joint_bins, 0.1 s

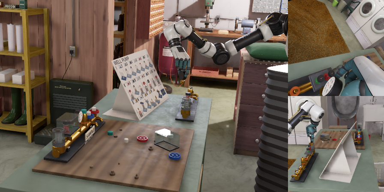R joints 41 39 81 74 -113 -63, 476 -428 1078, 0 1 -100, 25 97 1, 27, tips 17 19 124, 16 76 126, 6 45 62, -10 43 56, -22 42 51. Torso joints 446. Base. Camera 1823 819 1482, -63 -72 -28, -76 65 4

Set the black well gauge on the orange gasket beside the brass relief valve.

130 127 124 128 126 125 30 128 128 128 128 128 128 128 128 128 128 128 128 128 128 128 128 120 124 129
